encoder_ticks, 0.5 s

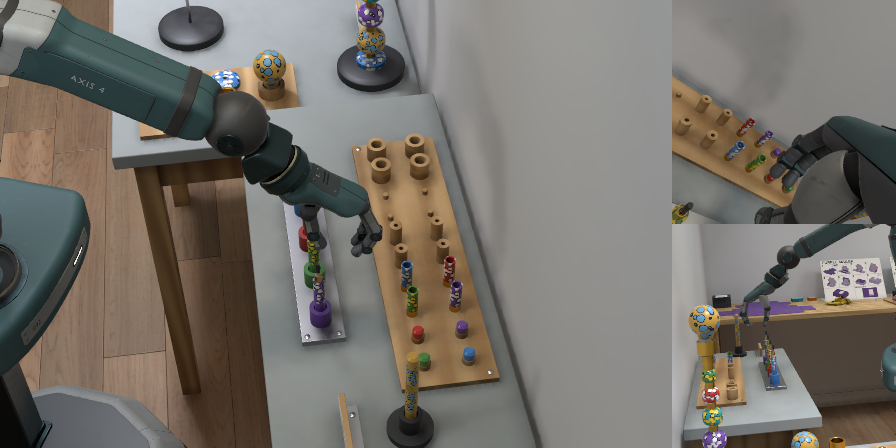R joints -9 4 113 26 0, 556 96 145, 0 0 -100, 99 16 0, 31, tips 15 24 125, 24 69 126, 6 71 125. Torso joints 491. Base. Camera 835 -831 1210, -20 65 -73, 96 27 -2
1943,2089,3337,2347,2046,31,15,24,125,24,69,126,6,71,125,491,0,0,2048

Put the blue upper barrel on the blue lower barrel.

1919,2159,3286,2324,2049,22,15,28,124,24,65,125,6,67,125,491,0,0,2048
